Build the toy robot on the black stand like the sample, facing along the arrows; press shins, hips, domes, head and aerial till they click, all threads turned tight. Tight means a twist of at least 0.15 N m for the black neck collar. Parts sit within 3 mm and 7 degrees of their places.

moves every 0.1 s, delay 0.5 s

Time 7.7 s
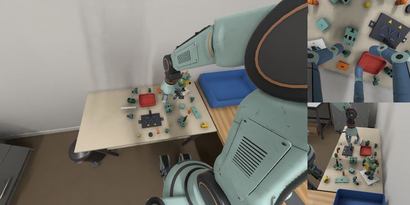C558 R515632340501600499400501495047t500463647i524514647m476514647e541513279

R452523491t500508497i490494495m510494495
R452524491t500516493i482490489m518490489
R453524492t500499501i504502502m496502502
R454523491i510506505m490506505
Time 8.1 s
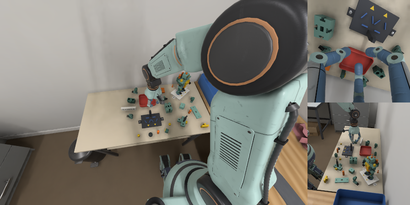C558 R493641337501600500400501495028t500476646i518510646m482510646e530519285

R458521492
R469515494500501501500
R480510496
R491505498
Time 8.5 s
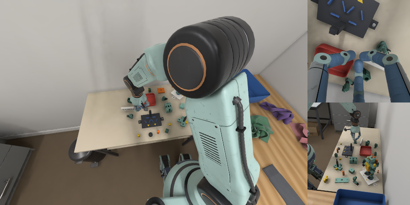C558 R469653332501600500400501496011t500484644i510505643m490505643e517527289

hold
hold
hold
hold
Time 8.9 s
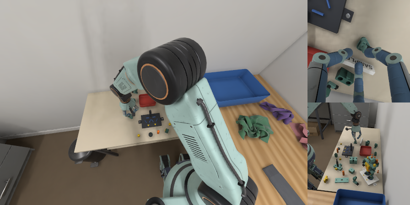C558 R457659329500600500400500497028t500478647i519511646m481511646e507535291

R499508498500499500500
R498516497500498500500
R498518498
R499514499
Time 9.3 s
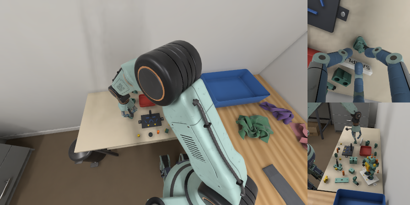C558 R457659329500600500400500497028t500478647i519511646m481511646e507535291

R501509499
hold
hold
hold
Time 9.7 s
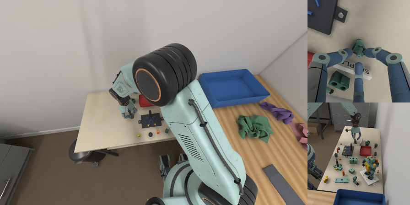C558 R457665328500600500400500495028t500478647i519511646m481511646e505538292

Rt500505500i496498500m504498500
hold
Rt500505500i496498500m504498500
Rt500505500i496497500m504497500
Rt500505500i496497500m504497500
Rt500505500i496497500m504497500
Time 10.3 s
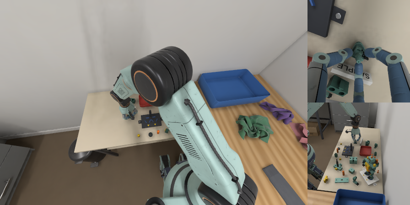C558 R457666328500600500400500495028t500478647i519511646m481511647e504539293

Rt500504500i495498500m505498500
Rt500503499i496498498m504498498
Rt500506496i492496495m508496495
Ri492495495
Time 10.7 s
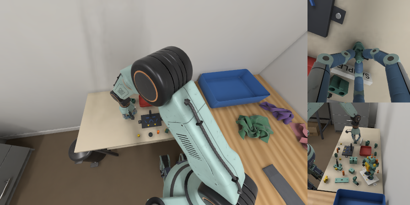C558 R457666328500600500400500495016t500485647i514508647m486508647e504539293

Rt500505497
hold
Ri493496496m506497497
hold
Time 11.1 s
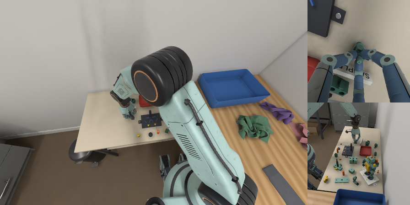C558 R457666328500600500400500495009t500488647i511506647m489506646e504539293

hold
R502494500500496500500
R506489499500490499500
R514489497500480499500
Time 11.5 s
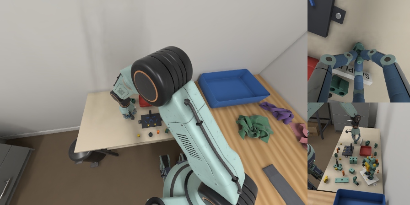C558 R457666328500600500400500495009t500488646i511506646m490506646e504539293

R519492495500471500500
R522494494499467500500
R523495494499465499500t500506497i492495495m507495496
R523495494500465499500t500507497i490494494m508495495
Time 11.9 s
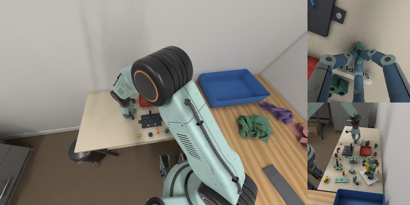C558 R457665328500600500400500490009t500488646i511506646m489506646e506537292

R522495495500465499500m509495495
R522495495499466499500
R522495494499466499500
R522495494499465500500
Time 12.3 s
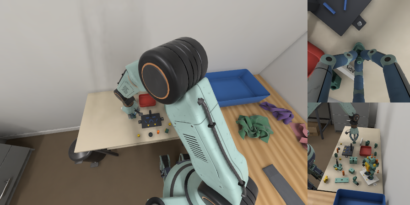C558 R467661326500600500418500443008t500488646i511506646m489506646e511532290

R522496494499465500500
R522497495499466499500
R520499495499470499500
R514505497499479500500
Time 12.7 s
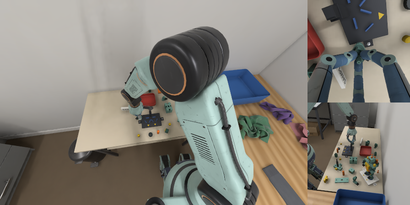C558 R476659324501600500451500413008t500488646i511506646m489505646e517527289

R507510498500489500500
R502507499500495499500t500506497i492495496m507497496
R501502500t500505498i494495497m506498497
R500500500500500500500
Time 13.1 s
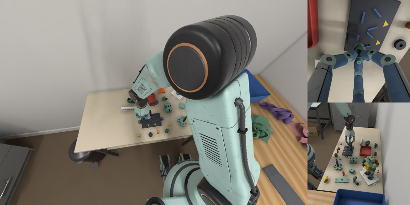C558 R485658322502600499501499400008t500488646i511506646m489505646e522523287

R500500500m506497497
hold
R500501499501500500500
R501501499502499501500
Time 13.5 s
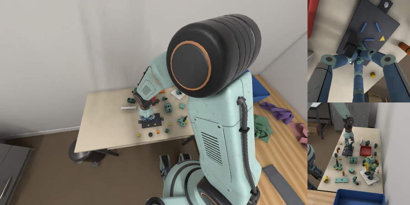C558 R488660321502600499516498401008t500488646i511506646m489506646e522524288

R501502499502499501500
R500504500i492495496m506496497
R500505500t500506497
R500504500
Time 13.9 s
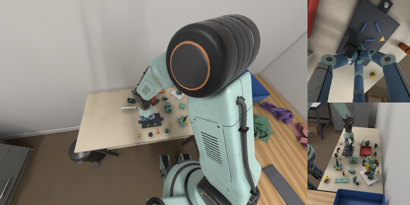C558 R488660321502600499516499401009t500488646i511506646m490506646e521524288

R500504500i492495495
R500504500m507496496
hold
hold
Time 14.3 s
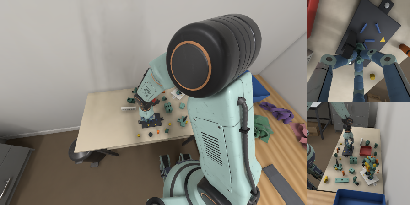C558 R488662321501600501517501401009t500488646i511506646m489506646e521525288

Rt500507496i492495495
Rm508495496
Rt500505497i493496496m506496497
Rt500502499i498498499m502499499
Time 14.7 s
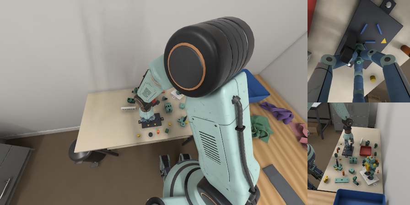C558 R488663321501600501517501402008t500488646i511506646m489506646e521525289

Rt500499500i501500500m499501500
Rt500497500i503502500m497502500
Rt500495500i504502500m496502500
Rt500493500i506503500m494503500
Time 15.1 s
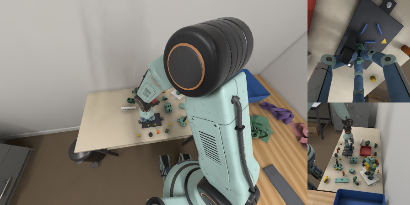C558 R488663321501600501517501401008t500488646i511506646m489506646e521525289

Ri504502501m496502501
hold
Rm499501500
Rm500501500
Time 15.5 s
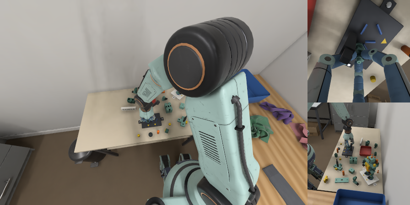C558 R488663321501600501517501401014t500485646i514507646m487507646e521525289

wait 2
R500492500t500498501i501501500m498501500
R500481500
R500468500
R501460501500501500500
R504456507500504500500
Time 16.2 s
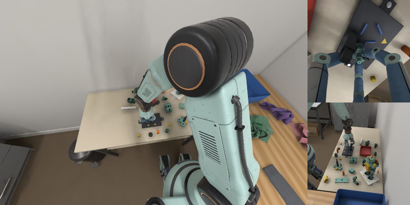C558 R488663321501600501517501401024t500480646i518510647m483510647e521525289

R510459515500508500500
R518477527499515500500
R524497537499520500500
R527512541500522500500
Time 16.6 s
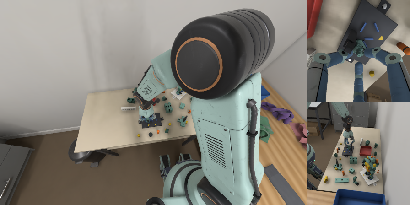C558 R489651321501600502516501401028t500478647i519510647m481511646e526519282

R527519540500522500500
R527521539500522500500
R526521538500521500500
R525521538501520500500
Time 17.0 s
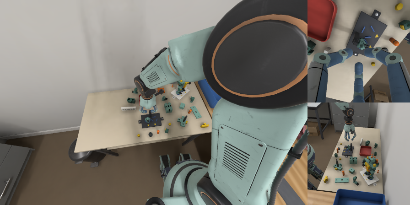C558 R495640332501600501496501400028t500478647i519510647m481511647e532516281

R526521539501521500500
R524519535501519500500
R520516530501516500500
R514512522501512500500
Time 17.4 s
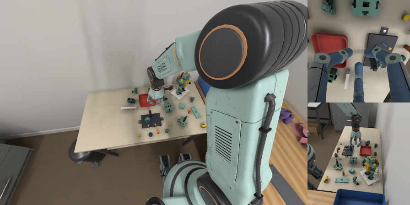C558 R507649349500600499464500407028t500478647i519510647m481511647e534524294

R509508514501508500500
R504503506
hold
hold
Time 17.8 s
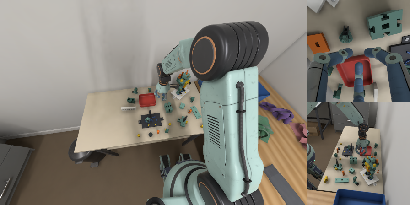C558 R517657365500600500439500421028t500478647i519510647m481511647e536534305

R500500500
R500501500
R500508500
R499515500499500500500
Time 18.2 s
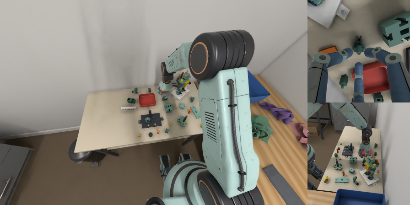C558 R519659368500600500433500425028t500478647i519510647m481511647e537536307

R499517500
R500515500
R501508500
hold
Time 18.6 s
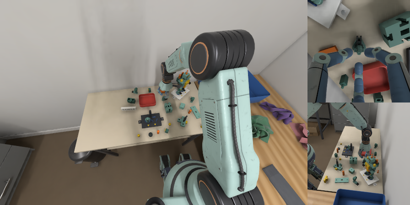C558 R519660368500600500434500425028t500478647i519510647m481511647e537537308

hold
hold
Rt500506500i495497500m504498500
hold
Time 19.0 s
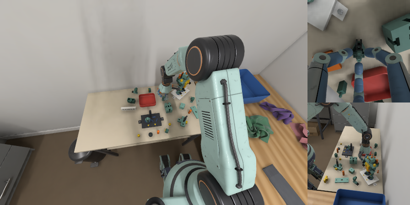C558 R519666368500600499434500425028t500478647i519510647m481511647e536540310

Rt500506500i495497500m504498500
Rt500506500i494497500m504497500
Rt500506500i495497500m504497500
Ri496498499m504497500
Rt500501499i498499499m505497500
Rt500504498i495497497m504498498
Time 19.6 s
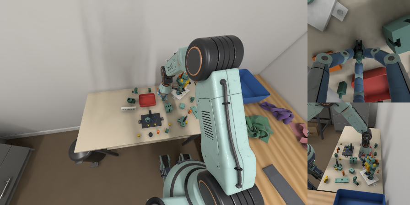C558 R519666368500600500433500425019t500483647i515508647m484509647e536540310

Rt500507496i490495495m508496495
hold
hold
hold
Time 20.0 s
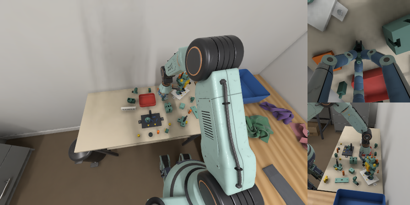C558 R519666368500600500433500425010t500488647i511506647m487507647e536540310

R500492499i491495495m508496496
R500482497500501500500
R500471491500505500500t500507497i491494495m508495495
R501465483500511500500
